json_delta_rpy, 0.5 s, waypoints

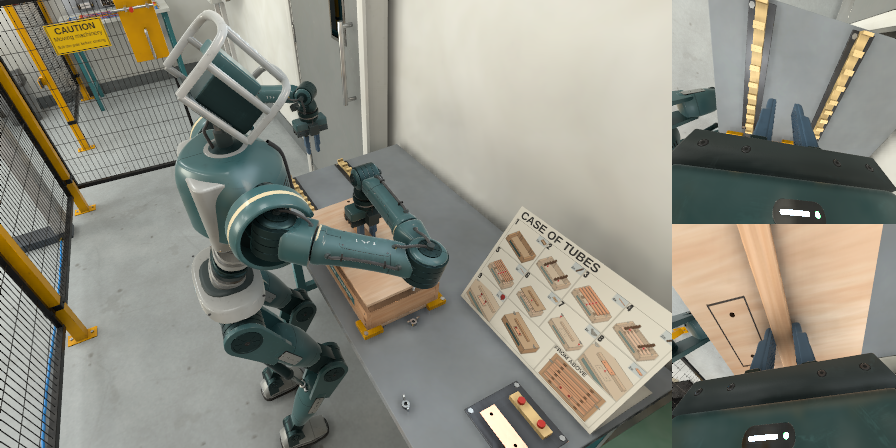R 330 -93 135, -1 0 -100, 100 0 -1, 24. L 354 353 189, 1 1 -100, 100 0 1, 23. Base. Camera -55 -860 941, 27 70 -66, 90 -42 -8

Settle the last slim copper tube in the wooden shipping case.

{"right": {"position": {"x": -0.3, "y": -0.2, "z": -13.0}, "grip": 0.12}, "left": {"position": {"x": -0.1, "y": -0.1, "z": 0.0}}, "base": {"forward": 0.1, "left": 0.1, "turn_left": 0.0}}
